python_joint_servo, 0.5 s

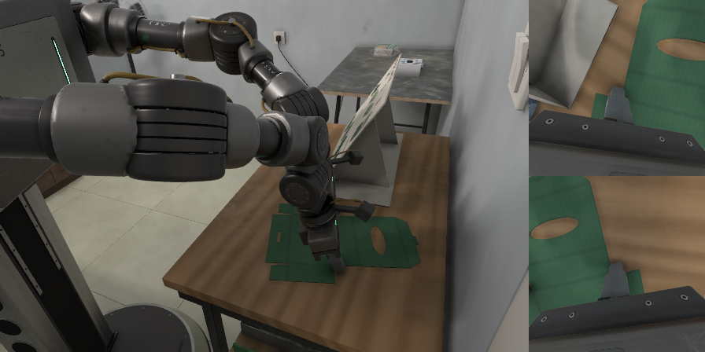R joints 87 2 -118 66 -57 -8 -19, 648 -73 14, 30 -2 -95, -7 -100 0, 0. L joints 86 -3 -118 58 -66 -11 -31, 658 100 16, 32 19 -93, -5 -97 -22, 0. Torso joints 718. Camera 567 -559 536, -9 84 -54, 100 6 -7
right.servo_j([1.521, 0.031, -2.063, 1.155, -0.992, -0.145, -0.333])
right.gripper.move(0.000)
left.servo_j([1.497, -0.046, -2.062, 1.011, -1.149, -0.194, -0.542])
left.gripper.move(0.000)
torso.move(0.718)

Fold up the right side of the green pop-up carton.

right.servo_j([1.504, 0.133, -1.966, 1.467, -1.153, -0.168, -0.033])
left.servo_j([1.505, 0.066, -1.974, 1.291, -1.182, -0.134, -0.526])
